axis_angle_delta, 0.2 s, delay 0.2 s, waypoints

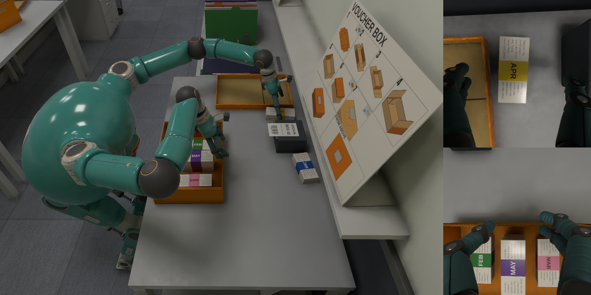R 502 -77 129, 43 4 -90, 6 -100 -1, 66, tips 0 -42 145, 12 41 146, -12 41 146. L 745 225 70, 37 -3 -93, -10 -100 -1, 126, tips 0 79 144, 12 -77 145, -12 -78 144. Base. Camera 516 -806 871, -2 70 -72, 100 1 -1

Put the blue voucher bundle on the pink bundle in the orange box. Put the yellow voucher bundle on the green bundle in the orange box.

right position: 6.2 -0.8 0.1; rotation: 0.14 -0.87 0.46 4.4; gripper: 6.6; thumb: 0.0 0.0 0.0; index: 0.0 0.0 0.0; middle: 0.0 0.1 0.0
left position: -0.1 0.0 0.1; thumb: 0.0 -0.1 0.0; index: 0.0 -0.1 0.0; middle: 0.0 -0.1 0.0
base: 0.0 0.0 0.0
